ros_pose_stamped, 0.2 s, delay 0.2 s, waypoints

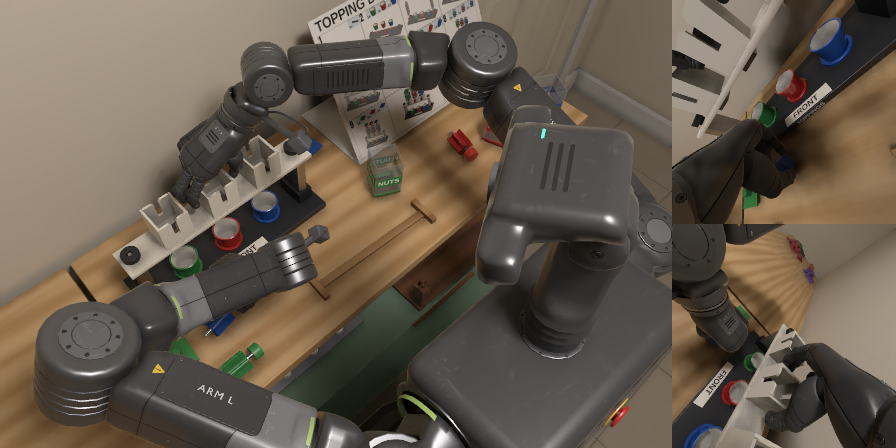R 554 118 179, 27 3 -96, -5 100 2, 66, tips 15 6 124, 24 87 126, 7 88 126, -10 41 64, -22 39 58. L 437 181 22, -5 26 -96, -98 -20 0, 8, tips 15 -31 124, 15 -65 125, 7 -45 63, -10 -43 55, -22 -42 51. Base. Camera -15 331 905, 43 -36 -83, -65 -76 -1
right_pose: {position: {x: 0.5543, y: 0.1181, z: 0.1792}, orientation: {x: -0.022, y: 0.991, z: 0.011, w: 0.135}}
right_gripper: {position: 0.0664}
right_thumb: {thumb_x: 0.0145, thumb_y: 0.0060, thumb_z: 0.1244}
right_index: {index_x: 0.0238, index_y: 0.0871, index_z: 0.1258}
right_middle: {middle_x: 0.0070, middle_y: 0.0878, middle_z: 0.1259}
right_ring: {ring_x: -0.0096, ring_y: 0.0408, ring_z: 0.0637}
right_little: {little_x: -0.0217, little_y: 0.0394, little_z: 0.0576}
left_pose: {position: {x: 0.4375, y: 0.1805, z: 0.0216}, orientation: {x: -0.766, y: 0.629, z: 0.103, w: 0.083}}
left_gripper: {position: 0.0082}
left_thumb: {thumb_x: 0.0149, thumb_y: -0.0315, thumb_z: 0.1235}
left_index: {index_x: 0.0150, index_y: -0.0646, index_z: 0.1247}
left_middle: {middle_x: 0.0065, middle_y: -0.0448, middle_z: 0.0627}
left_ring: {ring_x: -0.0100, ring_y: -0.0433, ring_z: 0.0555}
left_little: {little_x: -0.0219, little_y: -0.0418, little_z: 0.0511}
base: {forward: 0.0000, left: 0.0000, turn_left: 0.000}

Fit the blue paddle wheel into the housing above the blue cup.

right_pose: {position: {x: 0.5521, y: 0.1113, z: 0.2186}, orientation: {x: -0.022, y: 0.991, z: 0.011, w: 0.135}}
right_gripper: {position: 0.0666}
right_thumb: {thumb_x: 0.0146, thumb_y: 0.0055, thumb_z: 0.1244}
right_index: {index_x: 0.0242, index_y: 0.0873, index_z: 0.1257}
right_middle: {middle_x: 0.0069, middle_y: 0.0873, middle_z: 0.1259}
right_ring: {ring_x: -0.0096, ring_y: 0.0408, ring_z: 0.0653}
right_little: {little_x: -0.0216, little_y: 0.0394, little_z: 0.0592}
left_pose: {position: {x: 0.4378, y: 0.1802, z: 0.0671}, orientation: {x: -0.766, y: 0.629, z: 0.103, w: 0.083}}
left_gripper: {position: 0.0000}
left_thumb: {thumb_x: 0.0188, thumb_y: -0.0629, thumb_z: 0.1093}
left_index: {index_x: 0.0213, index_y: -0.0334, index_z: 0.1108}
left_middle: {middle_x: 0.0065, middle_y: -0.0443, middle_z: 0.0630}
left_ring: {ring_x: -0.0101, ring_y: -0.0436, ring_z: 0.0552}
left_little: {little_x: -0.0214, little_y: -0.0416, little_z: 0.0517}
base: {forward: 0.0000, left: -0.0001, turn_left: 0.000}
